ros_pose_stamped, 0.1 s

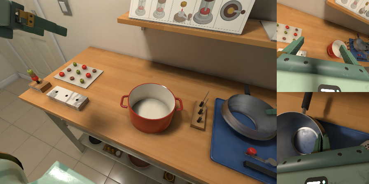R 620 -333 956, 45 23 -87, 45 -89 0, 4. L 371 403 1245, 77 -22 -60, -11 -97 21, 110. Base. Camera 133 32 1391, 63 27 -73, 40 -92 0
right_pose: {position: {x: 0.6204, y: -0.3334, z: 0.9560}, orientation: {x: -0.940, y: -0.224, z: -0.251, w: 0.061}}
right_gripper: {position: 0.0035}
left_pose: {position: {x: 0.3711, y: 0.4028, z: 1.2448}, orientation: {x: 0.895, y: -0.006, z: 0.430, w: 0.118}}
left_gripper: {position: 0.1100}
base: {forward: 0.0000, left: 0.0000, turn_left: 0.000}

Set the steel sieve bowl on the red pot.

right_pose: {position: {x: 0.6188, y: -0.3327, z: 0.9699}, orientation: {x: -0.940, y: -0.224, z: -0.251, w: 0.061}}
right_gripper: {position: 0.0000}
left_pose: {position: {x: 0.3711, y: 0.4029, z: 1.2449}, orientation: {x: 0.895, y: -0.006, z: 0.430, w: 0.118}}
base: {forward: 0.0001, left: 0.0000, turn_left: 0.000}
